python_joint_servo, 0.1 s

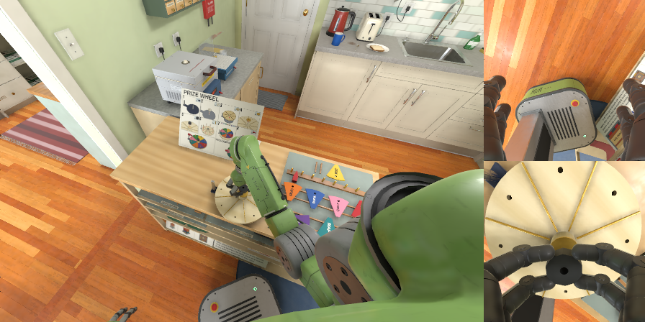R joints -5 -29 79 58 129 138 -143, 452 -138 941, 0 -1 -100, 11 -99 1, 16, tips 18 -16 129, 18 15 128, -18 17 130, -18 -17 129. L joints 68 -26 15 90 152 93 -114, 164 426 684, 0 0 -100, 95 -30 0, 126, tips 18 74 147, 18 -74 147, -18 -74 147, -18 74 147. Torso joints 770. Base. Head -20 52. Camera 102 9 1612, 58 -23 -79, -34 -94 2
right.servo_j([-0.094, -0.499, 1.370, 1.011, 2.243, 2.406, -2.496])
right.gripper.move(0.016)
right.move_thumb(0.018, -0.016, 0.129)
right.move_index(0.018, 0.015, 0.128)
right.move_middle(-0.018, 0.017, 0.130)
right.move_ring(-0.018, -0.017, 0.129)
left.servo_j([1.195, -0.450, 0.259, 1.577, 2.650, 1.630, -1.992])
left.gripper.move(0.126)
left.move_thumb(0.018, 0.074, 0.147)
left.move_index(0.018, -0.074, 0.147)
left.move_middle(-0.018, -0.074, 0.147)
left.move_ring(-0.018, 0.074, 0.147)
torso.move(0.770)
base.move(0.000, 0.000, 0.000)
head.move(-0.348, 0.910)

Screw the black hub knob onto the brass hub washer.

right.servo_j([-0.095, -0.513, 1.388, 0.986, 2.272, 2.363, -2.666])
right.gripper.move(0.000)
right.move_thumb(0.018, -0.014, 0.128)
right.move_index(0.018, 0.013, 0.127)
right.move_middle(-0.018, 0.009, 0.126)
right.move_ring(-0.018, -0.011, 0.125)
